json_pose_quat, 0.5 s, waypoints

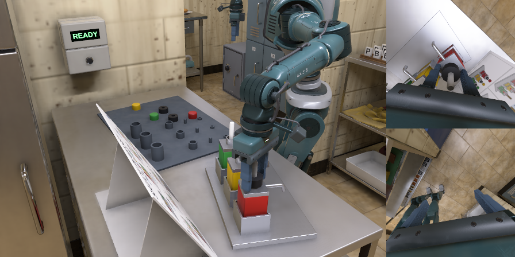R 332 -380 1088, 0 0 -100, 0 -100 0, 110. L 115 786 1023, 0 0 -100, 45 89 0, 48. Base. Camera 74 1440 1475, 24 -86 -45, -97 -25 -2
{"right": {"position": [0.332, -0.380, 1.088], "rotation": [0.000, -1.000, 0.000, 0.000], "gripper": 0.110}, "left": {"position": [0.115, 0.786, 1.023], "rotation": [0.000, -0.231, -0.973, 0.001], "gripper": 0.048}, "base": [0.000, 0.000, 0.000]}

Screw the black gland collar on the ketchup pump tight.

{"left": {"rotation": [0.000, 0.091, -0.996, 0.002]}}
